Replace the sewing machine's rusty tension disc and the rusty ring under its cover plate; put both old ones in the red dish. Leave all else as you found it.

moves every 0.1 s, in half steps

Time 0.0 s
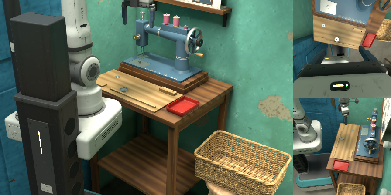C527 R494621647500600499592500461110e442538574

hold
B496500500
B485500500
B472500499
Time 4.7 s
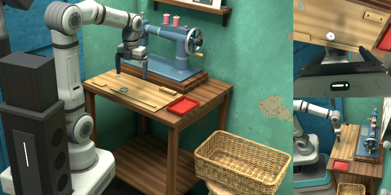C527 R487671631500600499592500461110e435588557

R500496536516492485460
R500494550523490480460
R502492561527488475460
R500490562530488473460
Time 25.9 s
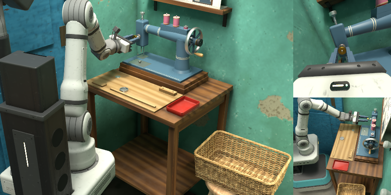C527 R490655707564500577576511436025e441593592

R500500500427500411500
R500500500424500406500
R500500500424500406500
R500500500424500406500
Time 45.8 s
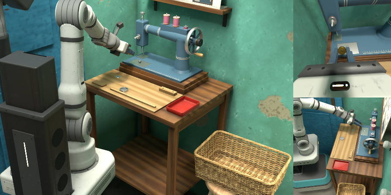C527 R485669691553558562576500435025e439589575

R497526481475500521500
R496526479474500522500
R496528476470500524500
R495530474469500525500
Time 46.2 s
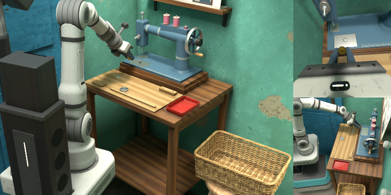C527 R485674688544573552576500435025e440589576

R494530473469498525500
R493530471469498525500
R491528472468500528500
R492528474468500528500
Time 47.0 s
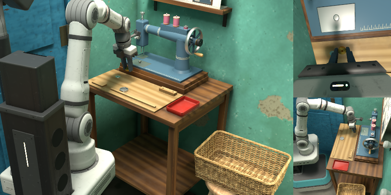C527 R482685676510599512576500435025e446592588

R494530480478500517500
R498534487484500513500
R500534493491500508500
R501530497
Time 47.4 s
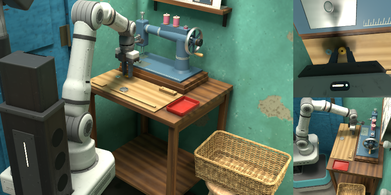C527 R481692673500600500576500435025e450595594

R499522498
R499512498
hold
R500504500
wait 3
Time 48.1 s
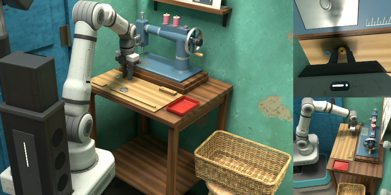C527 R481694673500600500576500435025e450595595

R500502500500500500510
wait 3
R500498500
hold
hold
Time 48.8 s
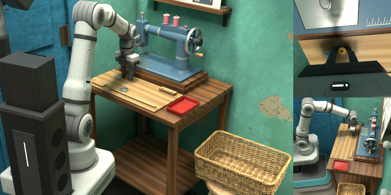C527 R481695673500600500576500435035e450595595

R500490500
R501480502502500499500
R502470506506500494500
R503466512514500488500
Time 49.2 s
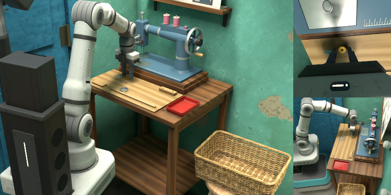C527 R482691673501600502576500435035e449595593

R503466519521500481500
R506468524528500477495
R505470530531500475500
R506470532533500474500
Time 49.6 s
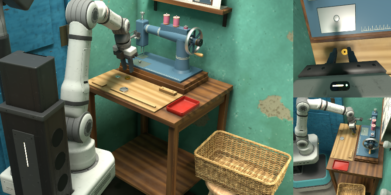C527 R482686677513598516576500435033e445592586

R508470531533500474495
R508470531532500472500
R509470528533500471500
R507468529535500473500
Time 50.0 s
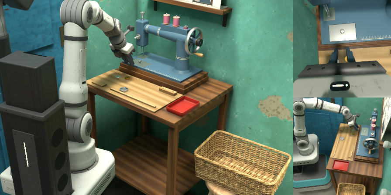C527 R484679684534586539576499435025e442590579

R506468527533500474500
R506468527531500475500
R505472526528500477497
R505472523526500478500
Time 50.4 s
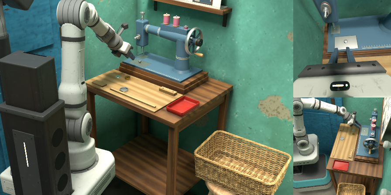C527 R485673690547568556577500436025e440589576

R504472521526500478500
R504472521528500477500
R504468524530502476500
R503466527531500475500
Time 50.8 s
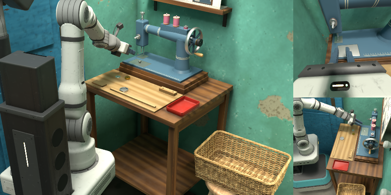C527 R486668694557549566576499435022e439589577

R506462527533500474500
R505462526535500473500
R503464527535500473500
R502464525533500474500
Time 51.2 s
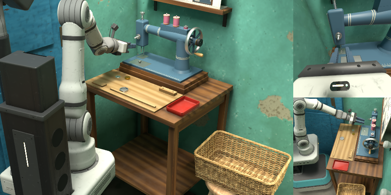C527 R487660699563522575576500435022e439591582

R506470527528500477500
R510474529521500481500
R521484532514500488500
R526492533508500495500
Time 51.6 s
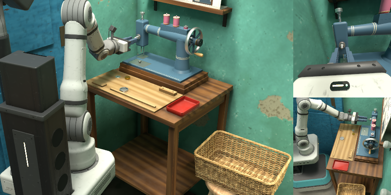C527 R488656704564503576576500436022e440593591

R522496526
R514498517
hold
hold
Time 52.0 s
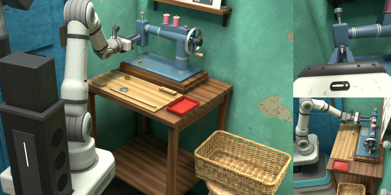C527 R492655709564500576576500436022e442594594

hold
R500500500500500500495
R500500500
hold
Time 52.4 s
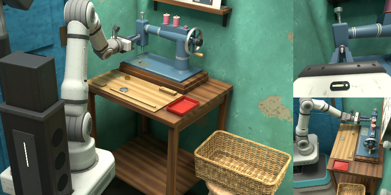C527 R492655709564500576576500436017e442594594

R500498500500500500495
R500500500
R500500500500500500496
hold
R500500500500500500496
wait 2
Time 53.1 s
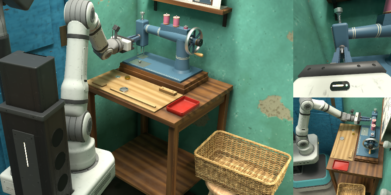C527 R492655709564500576576500436013e442594594

R491498489
R483498478
R473498465
R469500460498500501500
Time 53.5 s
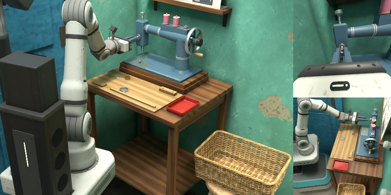C527 R489655705564500577577500436013e441593591

R471504459493500504500
R483512463488500510500
R496522469479500516500
R505528471475500521500
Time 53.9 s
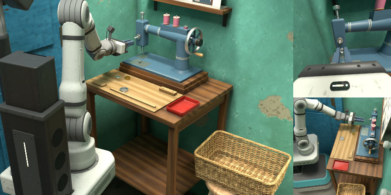C527 R486658697564513576576500436013e439591583

R509530470470500524500
R509532470469500525500
R509532470467500526500
R509532470469500525500
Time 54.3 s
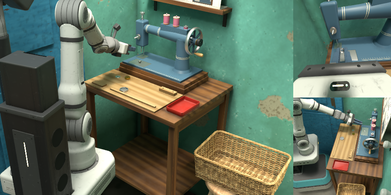C527 R487663692560536571576500435013e439589575

R507530471470500524500
R507528471472500523500
R505526475474500522500
R506524477477500520500
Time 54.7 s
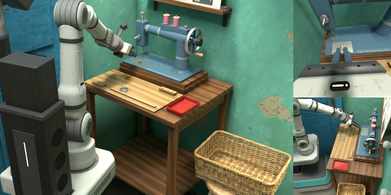C527 R489670686552560561576500436013e439588571

R505522478479500519500
R507522474477500520500
R506526472473500520500
R507528471471500521500
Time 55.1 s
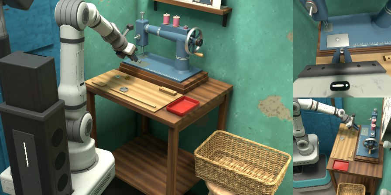C527 R490674681544574552576500435013e440589571

R505530471470500524500
R504530466470500527500
R504528466468500528500
R504528466467498526500
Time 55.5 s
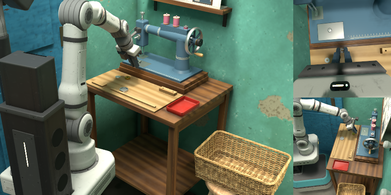C527 R491680674527591532576500435013e442589575

R506528465467498526500
R506528465469500525500
R506526465470500524500
R505526468470500524500
